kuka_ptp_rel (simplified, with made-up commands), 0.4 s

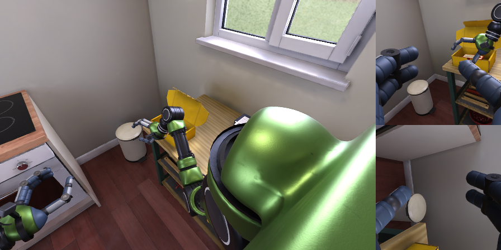R joints 33 21 99 31 -107 -32, 657 -404 174, 87 33 -36, 41 -10 91, 61, tips 0 -40 145, 12 39 146, -12 39 147. L joints -5 15 116 87 -100 27, 542 -47 336, 47 -88 2, -85 -46 -26, 45, tips 0 32 146, 12 -30 147, -12 -30 147. Torso joints 529. Base. Head -52 42. Camera 84 -68 782, 46 -58 -67, -79 -62 0

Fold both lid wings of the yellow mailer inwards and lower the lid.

R: PTP_REL {A1 -0.10, A2 0.04, A3 -0.07, A4 -0.07, A5 0.05, A6 0.04}
R: GRIP(62.1)
L: PTP_REL {A1 0.08, A2 0.05, A3 -0.16, A4 0.06, A5 -0.04, A6 -0.07}
L: GRIP(45.3)
SET_base({forward 21.0, left 21.5, turn_left -3.72})
